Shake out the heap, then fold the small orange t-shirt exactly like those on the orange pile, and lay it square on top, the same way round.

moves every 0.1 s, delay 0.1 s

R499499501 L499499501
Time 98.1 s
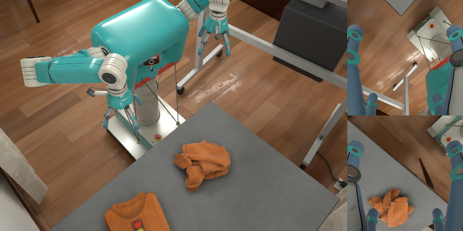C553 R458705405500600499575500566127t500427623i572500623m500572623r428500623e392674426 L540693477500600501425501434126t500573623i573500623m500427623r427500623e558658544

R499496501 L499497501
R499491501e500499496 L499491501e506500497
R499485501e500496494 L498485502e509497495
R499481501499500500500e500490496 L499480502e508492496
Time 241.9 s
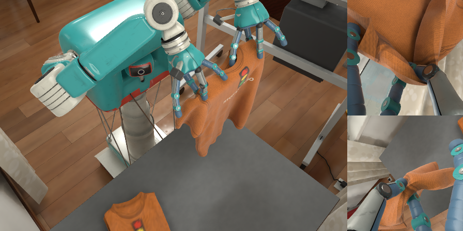C553 R518634367543582463450556566000t500495625i575500622m500506628r425500622e434629367 L558634402530582452476555580000t500507623i576500622m500495627r424500622e561620492

R499497500 L500497500
R485521517 L485520517
R474538528 L475538529
R470545532 L472545533
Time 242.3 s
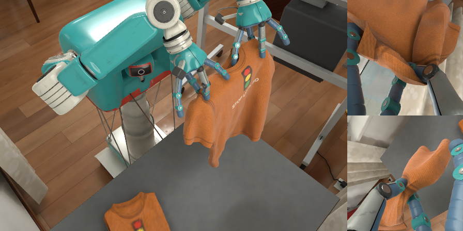C553 R517637369544582463450556566000t500495625i575500622m500506628r425500622e435629368 L556637403531582452477556580000t500507623i576500622m500495627r424500622e560619491

R478532523 L480532524
R491512510 L491512510
R506488493 L506488493
R519467478 L519467479
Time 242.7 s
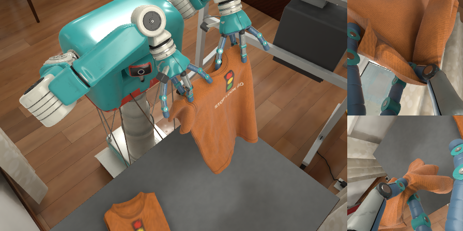C553 R510648377544582463450557566000t500495625i575500622m500506628r425500622e428633363 L549647411531582452477556580000t500507623i576500622m500495627r424500622e566622499

R526455471 L526455471e481492475
R525457473 L525457473
R514473484 L514473485
R501495499 L501495499
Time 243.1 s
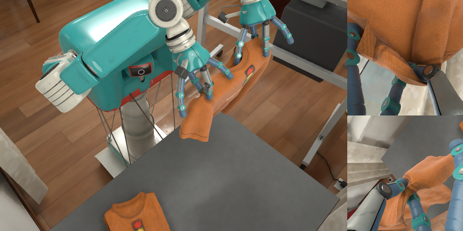C553 R520631365543582463450556566000t500495625i575500622m500506628r425500622e437628370 L560631399530582452476555580000t500507623i576500622m500495627r424500622e559619489

R486519515 L487518515
R475537527 L476537528
R470545532 L471545533
R477534525 L478534525
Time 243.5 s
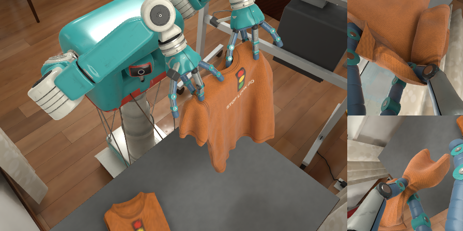C553 R514642372544582463450557565000t500495625i575500622m500506628r425500622e433630366 L553642407531582452477556580000t500507623i576500622m500495627r424500622e563620494

R489515512 L490515512
R505490495 L505490495
R518468480 L518468480
R525456471 L525455471
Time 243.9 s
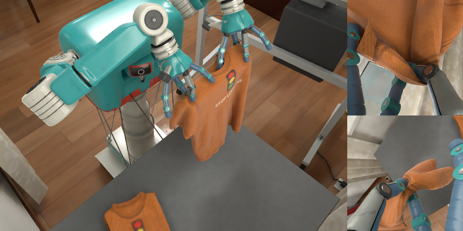C553 R512645374544582463450556566000t500495625i575500622m500506628r425500622e430633363 L551644409531582452477556580000t500507623i576500622m500495627r424500622e565621498

R525456471 L526456472
R515473483 L516472484
R502493498 L503492498
R487516514 L488516514e509500517
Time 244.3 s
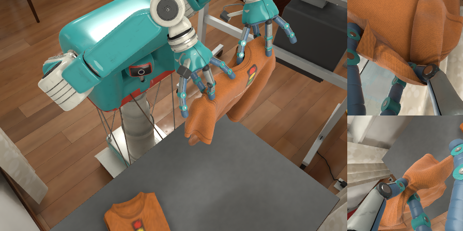C553 R520631365543582463450556566000t500495625i575500622m500506628r425500622e438628371 L560631399530582452476555580000t500507623i576500622m500495627r424500622e558620487

R476536526 L476536526e517502529
R471545532e474513480 L471545533
R476535526 L477536527
R488517513 L489517514
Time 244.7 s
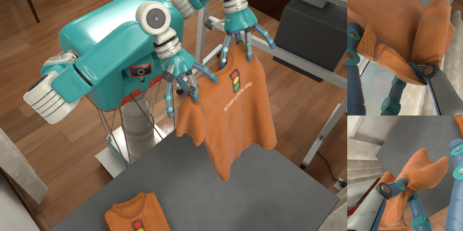C553 R511646375544582462450557565000t500495625i575500622m500507628r425500622e431632364 L551646410531582452477556580000t500507623i576500622m500495627r424500622e564620497

R499500501 L500500500
R507490492 L507490492
R507489491 L508489492
R503494496 L504493496
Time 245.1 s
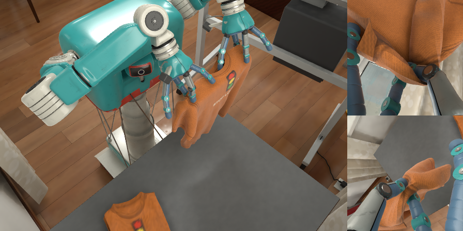C553 R512646375544582463450556566000t500495625i575500622m500507628r425500622e429632363 L551646409531582452477556580000t500507623i576500622m500495627r424500622e565621498

hold
hold
hold
hold
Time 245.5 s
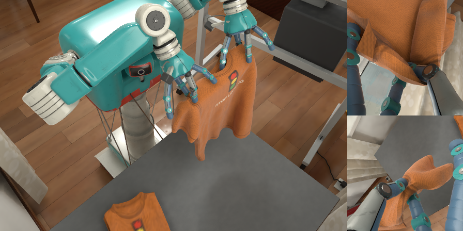C553 R512646374544582463450556566000t500495625i575500622m500507628r425500622e430632364 L552645408531582452476556580000t500507623i576500622m500495627r424500622e565621497

hold
hold
hold
hold
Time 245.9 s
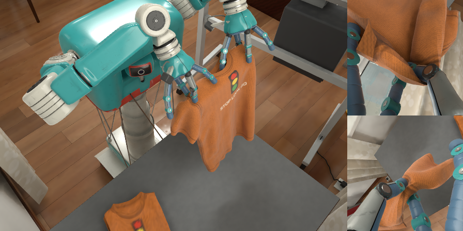C553 R512646374544582463450556566000t500495625i575500622m500507628r425500622e430632364 L552645408531582452477556580000t500507623i576500622m500495627r424500622e565621497

hold
hold
hold
hold
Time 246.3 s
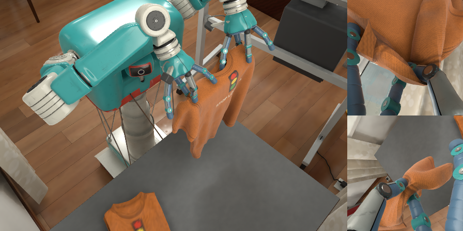C553 R512646374544582463450556566000t500495625i575500622m500507628r425500622e430632364 L552645408531582452477556580000t500507623i576500622m500495627r424500622e565621497

hold
hold
hold
hold
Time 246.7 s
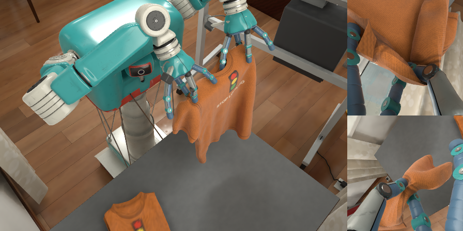C553 R512646374544582463450556566000t500495625i575500622m500507628r425500622e430632364 L552645408531582452476556580000t500507623i576500622m500495627r424500622e565621497

hold
hold
hold
hold
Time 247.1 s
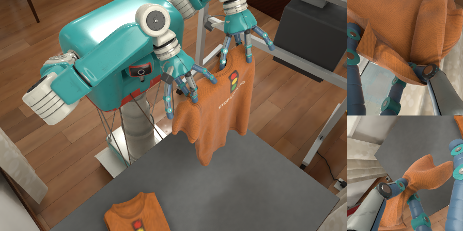C553 R512646374544582463450556566000t500495625i575500622m500507628r425500622e430632364 L552645408531582452476556580000t500507623i576500622m500495627r424500622e565621497

hold
hold
hold
hold
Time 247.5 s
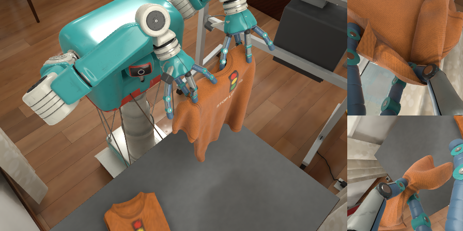C553 R512646374544582463450556566000t500495625i575500622m500507628r425500622e430632364 L552645408531582452477556580000t500507623i576500622m500495627r424500622e565621497

hold
hold
hold
hold
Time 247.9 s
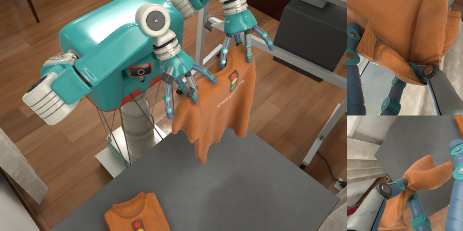C553 R512646374544582463450556566000t500495625i575500622m500507628r425500622e430632364 L552645408531582452477556580000t500507623i576500622m500495627r424500622e565621497

hold
hold
hold
hold
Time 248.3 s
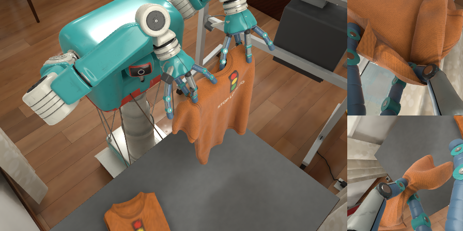C553 R512646374544582463450556566000t500495625i575500622m500507628r425500622e430632364 L552645408531582452477556580000t500507623i576500622m500495627r424500622e565621497

hold
hold
hold
hold
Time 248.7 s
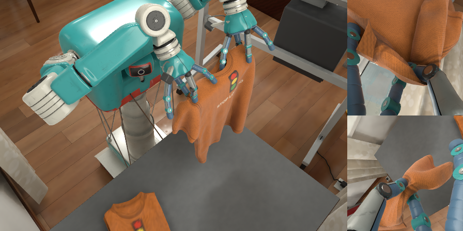C553 R512646374544582463450556566000t500495625i575500622m500507628r425500622e430632364 L552645408531582452477556580000t500507623i576500622m500495627r424500622e565621497

hold
hold
hold
hold
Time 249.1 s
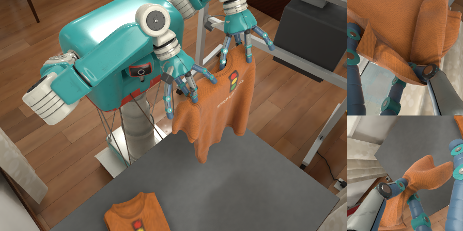C553 R512646374544582463450556566000t500495625i575500622m500507628r425500622e430632364 L552645408531582452477556580000t500507623i576500622m500495627r424500622e565621497

hold
hold
hold
hold
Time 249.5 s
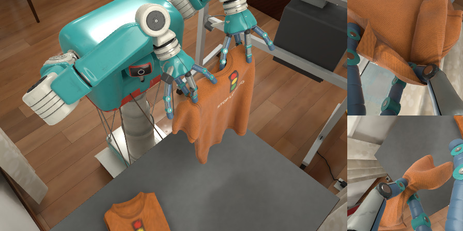C553 R512646374544582463450556566000t500495625i575500622m500507628r425500622e430632364 L552645408531582452477556580000t500507623i576500622m500495627r424500622e565621497

hold
hold
hold
hold
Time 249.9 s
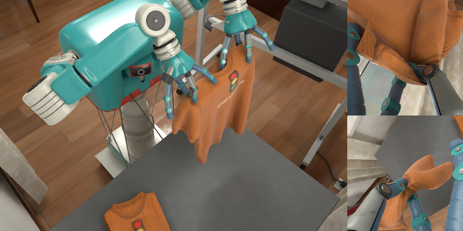C553 R512646374544582463450556566000t500495625i575500622m500507628r425500622e430632364 L552645408531582452477556580000t500507623i576500622m500495627r424500622e565621497

hold
hold
hold
hold
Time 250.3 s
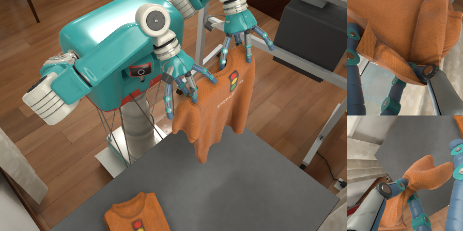C553 R512646374544582463450556566000t500495625i575500622m500507628r425500622e430632364 L552645408531582452477556580000t500507623i576500622m500495627r424500622e565621497

hold
hold
hold
hold
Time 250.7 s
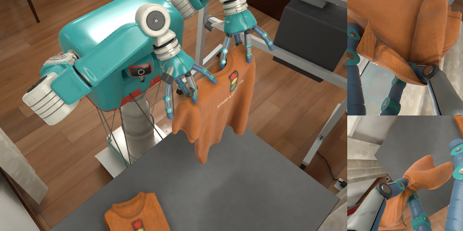C553 R512646374544582463450556566000t500495625i575500622m500507628r425500622e430632364 L552645408531582452477556580000t500507623i576500622m500495627r424500622e565621497

hold
hold
hold
hold
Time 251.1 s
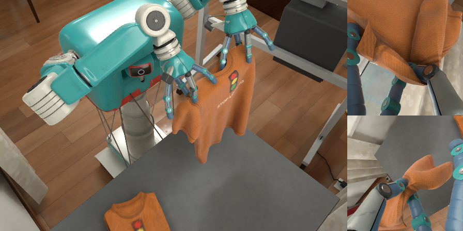C553 R512646374544582463450556566000t500495625i575500622m500507628r425500622e430632364 L552645408531582452477556580000t500507623i576500622m500495627r424500622e565621497

hold
hold
hold
hold
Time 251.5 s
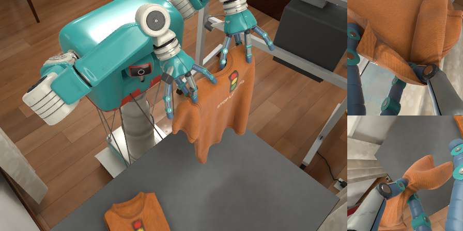C553 R512646374544582463450556566000t500495625i575500622m500507628r425500622e430632364 L552645408531582452477556580000t500507623i576500622m500495627r424500622e565621497

hold
hold
hold
hold
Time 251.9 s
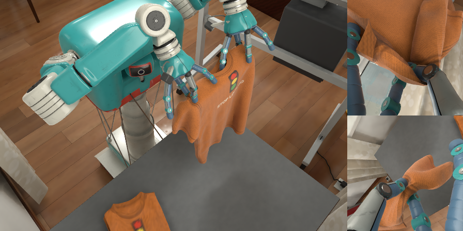C553 R512646374544582463450556566000t500495625i575500622m500507628r425500622e430632364 L552645408531582452477556580000t500507623i576500622m500495627r424500622e565621497

hold
hold
hold
hold
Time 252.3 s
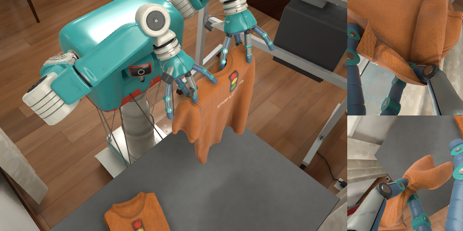C553 R512646374544582463450556566000t500495625i575500622m500507628r425500622e430632364 L552645408531582452477556580000t500507623i576500622m500495627r424500622e565621497

hold
hold
hold
hold
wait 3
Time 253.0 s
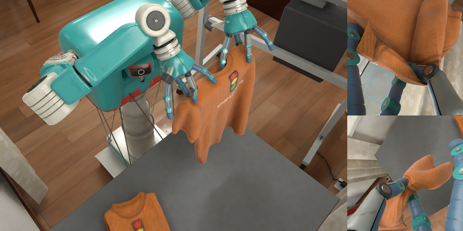C553 R512646374544582463450556566000t500495625i575500622m500507628r425500622e430632364 L552645408531582452477556580000t500507623i576500622m500495627r424500622e565621497

hold
hold
hold
hold
hold
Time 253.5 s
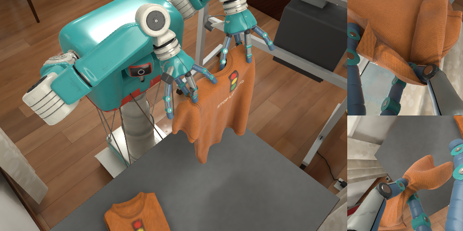C553 R512646374544582463450556566000t500495625i575500622m500507628r425500622e430632364 L552645408531582452477556580000t500507623i576500622m500495627r424500622e565621497

hold
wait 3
R496499504 L496499504
R492499507500500501500 L492499508501500500500
R490498509 L490498510
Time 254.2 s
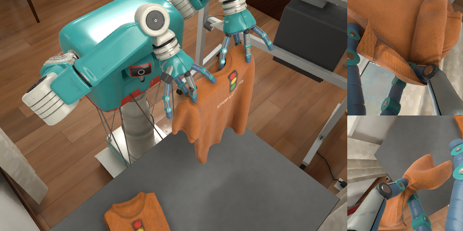C553 R511646375543582463450556566000t500495625i575500622m500507628r425500622e430632364 L551646409531582452476555580000t500507623i576500622m500495627r424500622e565621497

R489499510501500501500 L490499510502500501500
R489499510501500501500 L490500510
R489499509501501502500 L489500510502500501500
R488499510501500502500 L488499511
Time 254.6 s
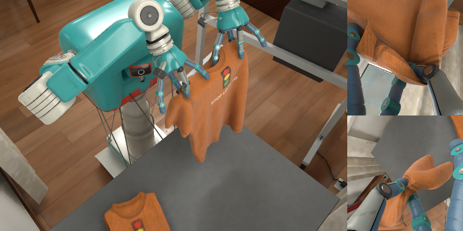C553 R507646379542583464449555566000t500495625i575500622m500507628r425500622e428631364 L547646413530584454476553581000t500507623i576500622m500495627r424500622e564620499

R487500511501500501500 L487499512501500501500
R487500512502500501500e490493502 L487499512502500501500
R487499512502500502500e488489505 L487499512502500501500
R486499512501500502500e490491504 L487500512502500501500
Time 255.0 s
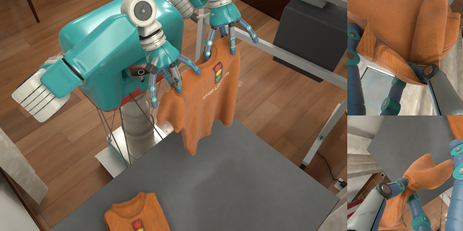C553 R502646384540585466448552568000t500495625i575500622m500507628r425500622e425630364 L541646418529585456475551582000t500507623i576500622m500495627r424500622e564619500

R486500512501500502500 L487500512502500501500
R486500512501500502500 L487500512502500501500
R486500512502500502500 L486500513502500502500
R487499512 L486499513e495495506
